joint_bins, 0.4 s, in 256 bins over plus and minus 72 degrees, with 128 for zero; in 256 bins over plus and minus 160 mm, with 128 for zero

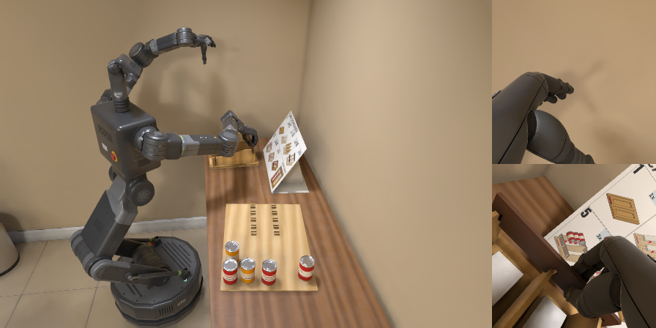R joints 76 13 -82 66 30 -79 77, 652 -100 882, 8 -11 -99, 93 -35 12, 0, tips 14 41 123, 21 56 126, 5 54 125, -12 51 121, -27 51 109. L joints 129 18 -83 83 54 -105 73, 546 111 1368, 45 21 -87, -79 -36 -50, 96, tips 15 12 123, 21 -106 124, 4 -106 125, -13 -107 122, -28 -104 102. Torso joints 294. Base. Camera -477 -1281 1843, 56 61 -56, 74 -67 1

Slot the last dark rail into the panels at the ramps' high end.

128 128 128 127 128 128 128 1 133 129 127 128 129 129 128 128 128 128 128 128 128 128 128 128 128 128 128 128 128 128 255 128 128 128 128 128 128 128 128 128 128 128 128 128 128 128 128 128 128 128
